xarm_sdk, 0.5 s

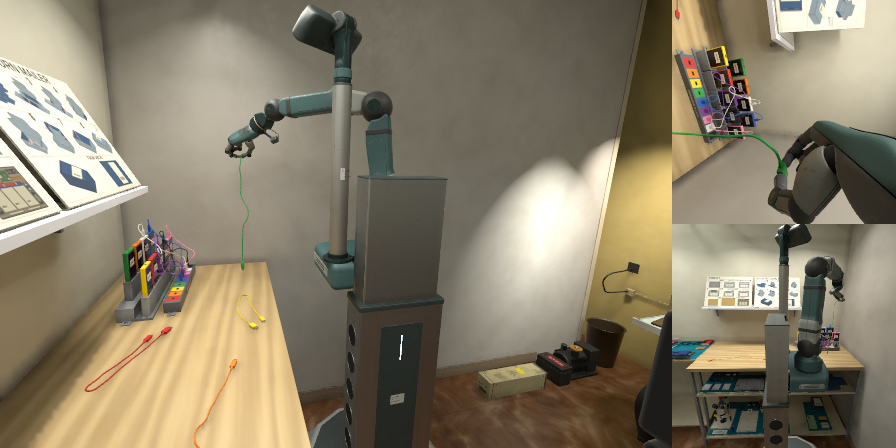R 379 440 484, 64 8 -76, -12 99 0, 4, tips 17 32 107, 18 59 108, 7 45 63. Base. Camera -939 441 501, 94 -28 -20, -28 -96 3
arm.set_servo_cartesian([379.3, 440.4, 483.6, 179.9, 40.4, -173.4])
arm.set_gripper_position(38)
arm.move_thumb(16.6, 32.4, 107.1)
arm.move_index(18.1, 58.7, 108.5)
arm.move_middle(6.6, 44.7, 62.8)
base.move(0.0, 0.0, 0.0)

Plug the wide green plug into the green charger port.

arm.set_servo_cartesian([379.2, 440.4, 483.7, 179.9, 40.4, -173.5])
arm.set_gripper_position(0)
arm.move_thumb(15.4, 44.4, 101.1)
arm.move_index(21.2, 43.7, 98.4)
arm.move_middle(6.6, 44.7, 62.7)
base.move(-5.8, 0.0, 0.0)
